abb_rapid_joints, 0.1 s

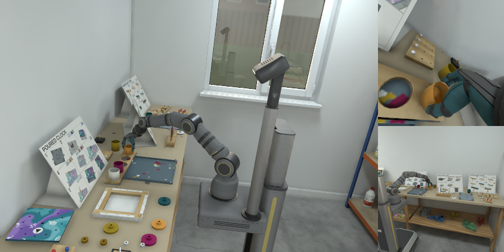R joints 20 45 -13 66 17 33 -11, 609 -278 865, 0 0 -100, 89 -45 0, 45, tips 13 9 104, 18 67 105, 4 67 105. Torso joints 447. Base. Camera 222 1328 1625, 3 -94 -34, -99 -6 9
MoveAbsJ [20.4,45.1,-13.2,66.2,17.0,33.0,-11.0], vmax, fine, tool0;
g_MoveTo 45.5;
Set_thumb [13.0,8.9,104.4];
Set_index [18.1,66.9,105.5];
Set_middle [3.9,67.1,105.2];
Set_torso [446.7];
Set_base [0.0,0.0,0.0];

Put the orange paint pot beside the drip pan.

g_MoveTo 47.9;
Set_thumb [13.0,6.9,104.5];
Set_index [18.1,68.5,105.5];
Set_middle [4.0,67.9,105.1];
Set_base [0.1,0.2,0.0];
